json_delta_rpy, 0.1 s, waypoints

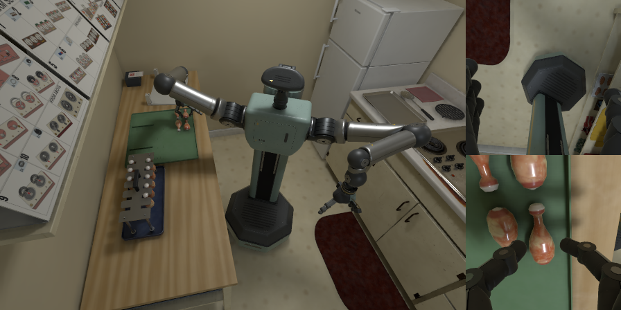R -138 -599 91, 0 4 -100, -40 92 4, 35, tips 0 -27 145, 23 103 129, 0 25 146, -23 102 129. L 356 341 130, 0 0 -100, 48 -88 -1, 126, tips 0 76 145, 23 -74 147, 0 -74 147, -23 -74 147. Base. Camera 1032 17 1106, -66 -16 -74, -25 97 1

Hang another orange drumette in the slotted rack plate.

{"right": {"position": {"x": -2.1, "y": -0.5, "z": -1.1}, "rotation": {"roll": 0.2, "pitch": -0.3, "yaw": 0.0}, "thumb": {"thumb_x": 0.0, "thumb_y": 0.3, "thumb_z": 0.0}, "index": {"index_x": 0.0, "index_y": -0.1, "index_z": 0.1}, "middle": {"middle_x": 0.0, "middle_y": 0.0, "middle_z": -0.1}, "ring": {"ring_x": 0.0, "ring_y": -0.4, "ring_z": 0.8}}, "left": {"position": {"x": -2.3, "y": -0.8, "z": 1.2}, "rotation": {"roll": 0.1, "pitch": 0.0, "yaw": -0.7}}, "base": {"forward": 1.5, "left": 0.7, "turn_left": 0.0}}
